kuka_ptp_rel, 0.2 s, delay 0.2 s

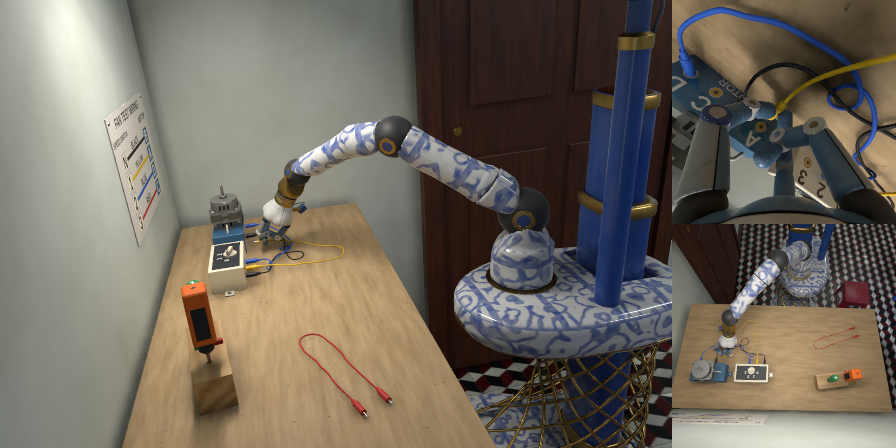R joints 26 52 -19 67 35 34 -153, 654 -403 23, 47 -23 -85, -1 96 -27, 11, tips 0 -19 138, -18 -10 95, 1 1 142. Torso joints 413. Base. Camera 613 1056 664, -11 -91 -39, -98 16 -10

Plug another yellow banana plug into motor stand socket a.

PTP_REL {A1 -1.14, A2 1.74, A3 -1.73, A4 -3.75, A5 -1.21, A6 2.47, A7 3.47}
GRIP(12.5)
